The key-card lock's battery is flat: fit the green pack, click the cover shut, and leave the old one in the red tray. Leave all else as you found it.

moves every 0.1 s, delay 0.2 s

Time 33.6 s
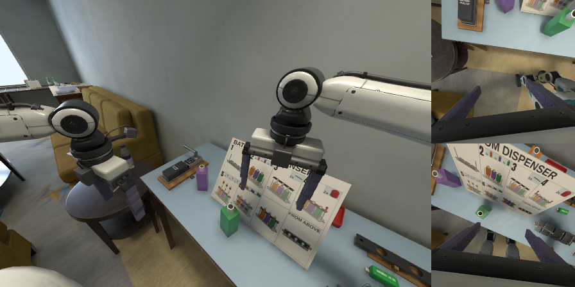C532 R533578316500600500590500456128e586520265 L432592318500600500590500456128e370519273

B500500538
B500500546
L499500499 B500500552
B500500558
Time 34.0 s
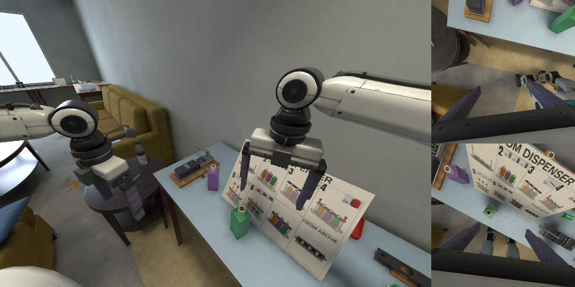C532 R533578316500600500590500456128e587520264 L432592318500600500590500456128e371518274

B500500563
R499500500 B500500568
B500500572
B500500575
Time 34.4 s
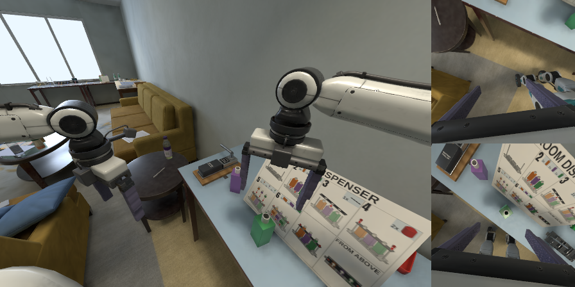C532 R533578316500600500590500456128e585520267 L432592317500600500590500456128e369518270

B500500578
B500500580
B500500581
B500500581
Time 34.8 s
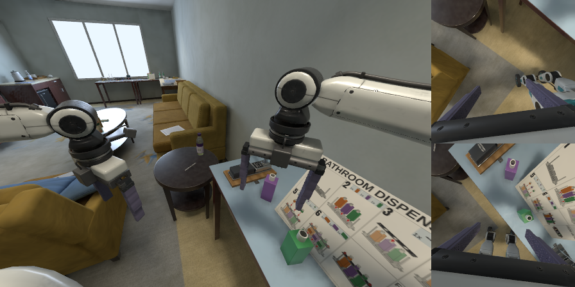C532 R533578316500600500590500456128e587520264 L432592317500600500590500456128e371518273

B500500581
B500500580
B500500578
B500500575
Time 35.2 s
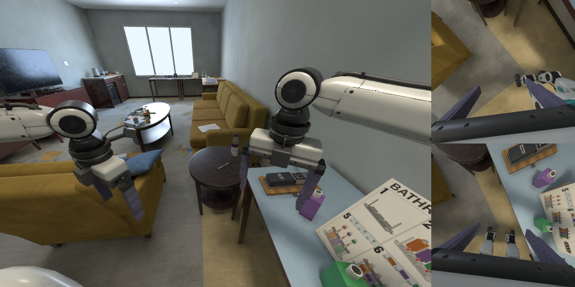C532 R533578316500600500590500456128e585520267 L432592317500600500590500456128e369518270

B500500572
B500500568
B500500563
B500500558
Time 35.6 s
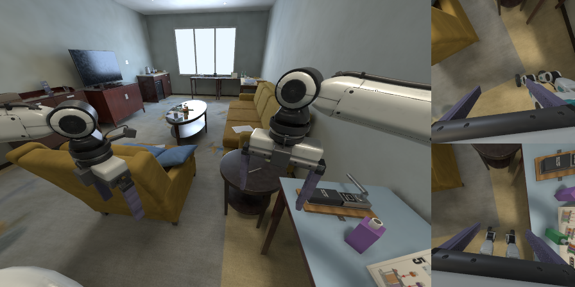C532 R533578316500600500590500456128e587520264 L432592317500600500590500456128e371518273

B500500552
B500500546
R501500500 B500500539
B500500532
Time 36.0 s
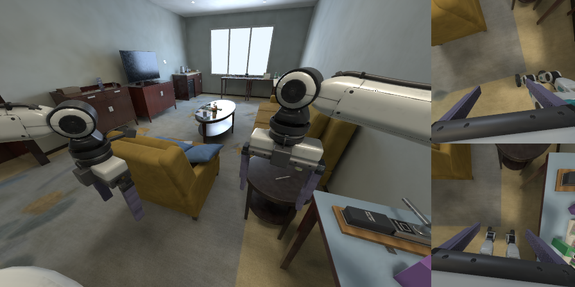C532 R533578316500600500590500456128e586520266 L432592317500600500590500456128e370518271

L501500500 B500500524
B500500516
R501500500 L501500501 B500500508
B503500503
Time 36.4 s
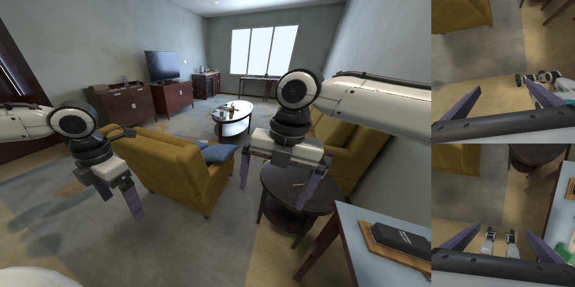C532 R533578316500600500590500456128e587520264 L432592317500600500590500456128e371518274

B513500502
B526500503
B539500505
B549500506
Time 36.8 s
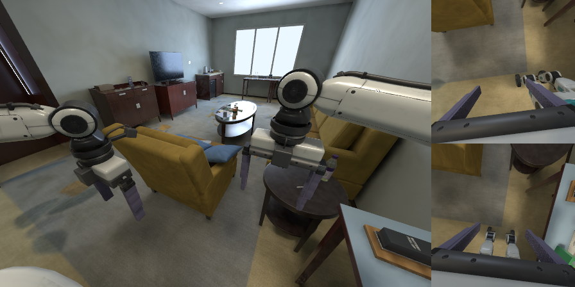C531 R534577316500600500590500456128e588520266 L432592318500600500590500456128e372519277

B557501507
B560501508
B560500508
B557500508
